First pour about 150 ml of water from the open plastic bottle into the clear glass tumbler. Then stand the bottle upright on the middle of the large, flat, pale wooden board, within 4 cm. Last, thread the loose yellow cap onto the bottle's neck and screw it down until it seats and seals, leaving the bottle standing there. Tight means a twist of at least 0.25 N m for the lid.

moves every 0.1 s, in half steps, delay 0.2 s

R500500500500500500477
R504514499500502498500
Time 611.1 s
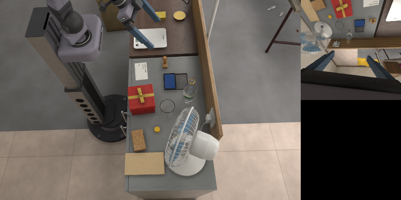C564 R492672407555583491519498598128e387616451

R510536498501504496500
R518558499501506496500
R524578498501508494500
R526590498501510492500
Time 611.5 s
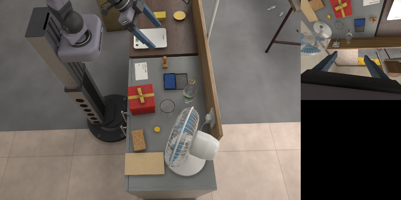C564 R493677407557582491521497598105e387616451

R526596498500512490500
R526600498500512490500
R526600498501514492500
R526600500499514494500
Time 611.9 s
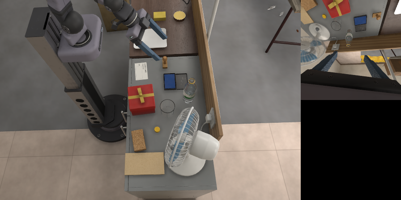C564 R499698407561578487528494596105e391616448

R529600502497516494500
R529598502495518495500
R528598500493518497500
R530598497492518499500
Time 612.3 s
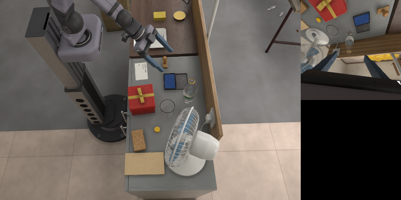C564 R505720407562576479539494592105e404616443

R532596495492518499500
R537588490494516499500
R538580486496512501500
R537566480498506500500
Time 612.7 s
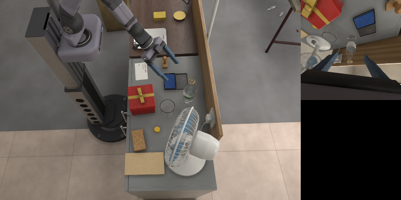C564 R512742406558574466551499586105e426624439

R537552478
R526532484
hold
R500500500
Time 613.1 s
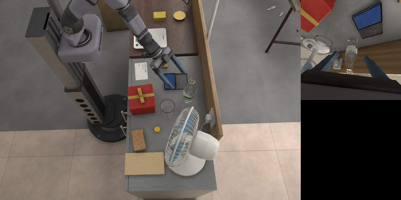C564 R520755401557573463555500584105e443635436

hold
R500500498500500500485
R511512494
R525528490
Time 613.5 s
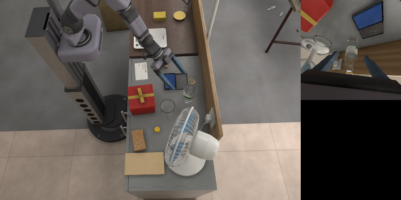C564 R520756401557573463555500584105e444637435

R538544484
R547552478
R545554475
R541550475
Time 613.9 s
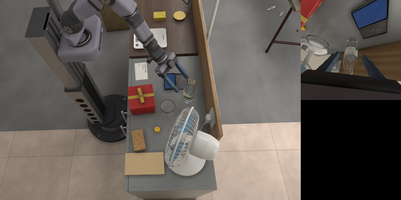C564 R527763398557573463555500584090e449643434

R537546476
R531540479
R524532484
R518524487
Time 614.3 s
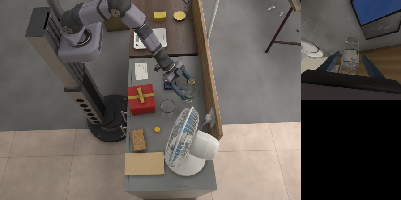C564 R535774393557574463555500584090e457655430

R513514492
R506506497
hold
hold
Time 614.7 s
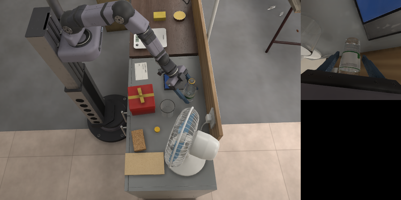C564 R539779391557573463555500584090e460662428

R500498500500500500466
hold
hold
hold
R500496500500500500493
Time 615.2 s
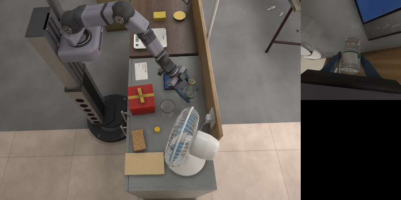C564 R539779391557573463555500584061e460662428

R500478500
R500454500502502498500
R496440501508508497500
R492442503514516498500
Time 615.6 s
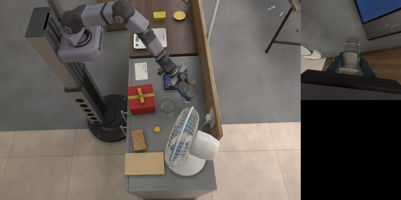C564 R539777391557574463555500584058e459661428

R491460505520522497507
R493480507525524494500
R491494507527524494500
R491498507527522494500
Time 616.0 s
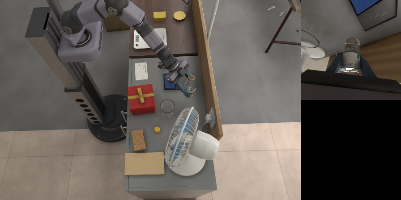C564 R538766391554576464564491577058e455652429

R491502507527522494500
R491502509529522493500
R491502509530522495500
R491504507530524495500
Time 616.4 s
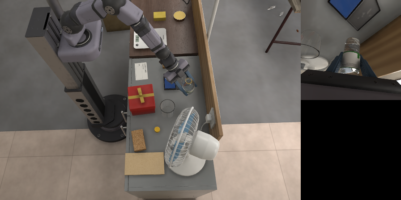C564 R536766393552581472575473560058e453650428

R491506509527522494500
R491506509527522494500
R491506509529522493500
R493506509529522493500
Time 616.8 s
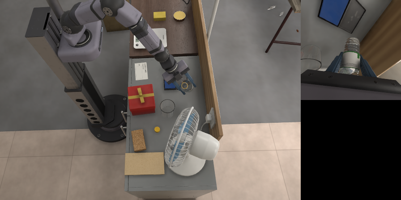C564 R534767395551584481582458539058e452649425

R493506509529522491500
R493506509529520491500
R493506509529520491500
R494508511529520491500
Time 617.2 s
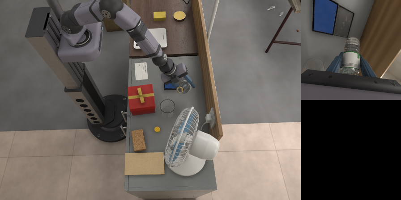C564 R533769397553584491584448513058e451650422

R494508511529520491500
R496508511529518489500
R498506512528514487500
R500504510528510487500
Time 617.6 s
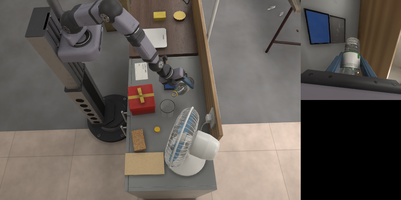C564 R532771399558582501581443488058e450651418

R504498510524506486500
R505492509520502485500
R505490507514500488500
R503490504511500490500
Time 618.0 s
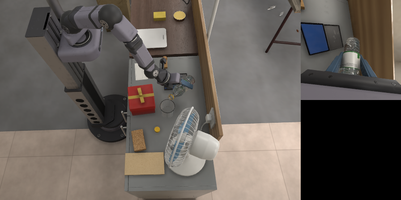C564 R532772401566574512573440469058e450655414

hold
hold
hold
hold
